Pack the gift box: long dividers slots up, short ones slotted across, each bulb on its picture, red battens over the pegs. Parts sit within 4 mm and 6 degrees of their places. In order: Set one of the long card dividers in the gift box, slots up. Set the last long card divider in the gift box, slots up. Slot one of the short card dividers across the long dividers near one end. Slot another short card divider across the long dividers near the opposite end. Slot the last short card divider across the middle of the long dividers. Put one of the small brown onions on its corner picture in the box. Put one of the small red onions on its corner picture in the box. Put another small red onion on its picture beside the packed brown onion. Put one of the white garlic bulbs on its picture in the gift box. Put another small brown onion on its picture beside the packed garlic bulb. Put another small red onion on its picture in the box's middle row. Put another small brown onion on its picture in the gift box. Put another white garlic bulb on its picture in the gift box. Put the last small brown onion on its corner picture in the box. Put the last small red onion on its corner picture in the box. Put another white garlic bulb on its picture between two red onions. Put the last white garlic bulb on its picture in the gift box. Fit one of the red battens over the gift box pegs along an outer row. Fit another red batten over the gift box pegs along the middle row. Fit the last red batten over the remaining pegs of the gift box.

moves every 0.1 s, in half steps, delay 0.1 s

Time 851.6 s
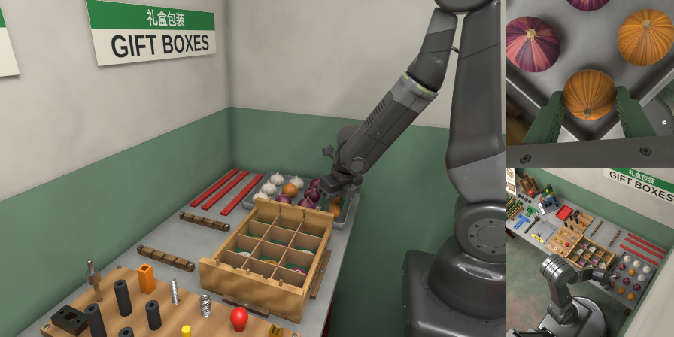C524 R557617441493597523591497542050e586479393

hold
R500472500
R499444498
R495428489500502500500
R487426475496506499500
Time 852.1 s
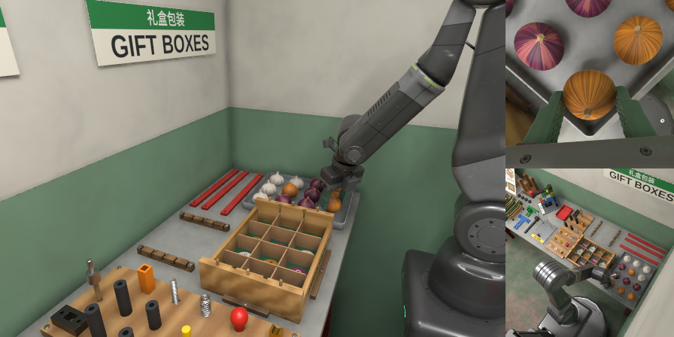C524 R557609440493597523591497541050e593476389

R473432447489510499500
R458444420485516498500
R448462402481520499500
R443476395479520499500
